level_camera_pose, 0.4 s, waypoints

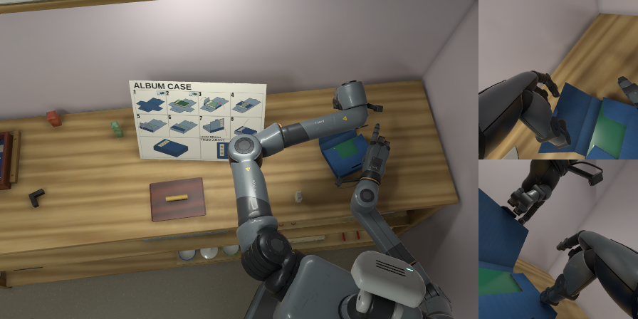R 452 1347 612, 30 62 73, 22 -79 57, 59, tips 19 -2 123, 29 103 124, 6 44 75, -13 40 67. L 347 1311 698, -5 97 -24, -17 -25 -95, 28, tips 17 -15 108, 27 -76 109, 6 -44 75, -13 -41 67. Base. Camera 2209, 0 93 38, 100 0 0
R613837403530562573522421557059t500500500i500500500m500500500r500500500 L587828425495597476483475405028t500500500i500500500m500500500r500500500 B500500500

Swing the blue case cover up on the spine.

R613838403530561573522421557066t502493498i500501499m500500499 L582837437495597477483476404028r500500499
